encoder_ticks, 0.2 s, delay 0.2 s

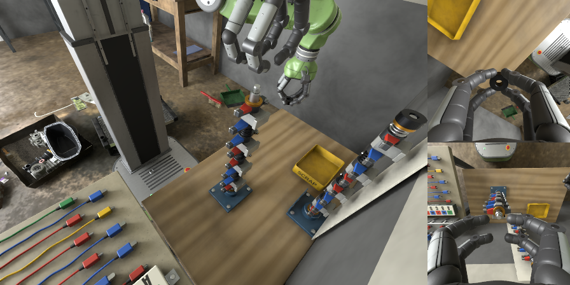R joints -24 16 81 19 62 -151 -3, 547 9 1140, 3 1 -100, 1 100 1, 26, tips 18 -21 131, 18 20 130, -18 17 130, -18 -18 130. L joints 20 -12 62 45 37 -114 54, 481 348 882, 1 1 -100, -80 -59 -1, 6, tips 19 11 145, 18 -11 145, -18 -12 145, -18 12 145. Torso joints 812. Base. Camera 708 -250 1285, -46 48 -75, 68 74 5
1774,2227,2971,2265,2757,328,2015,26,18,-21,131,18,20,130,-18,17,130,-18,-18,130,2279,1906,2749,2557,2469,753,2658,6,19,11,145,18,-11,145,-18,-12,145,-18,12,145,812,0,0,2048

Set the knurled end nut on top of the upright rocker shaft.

1721,1824,3139,2621,2634,387,1934,51,18,-33,133,18,33,131,-18,33,132,-18,-33,132,2159,1852,2918,2522,2552,614,2930,0,19,1,140,18,4,138,-18,3,138,-18,-4,138,812,0,0,2048
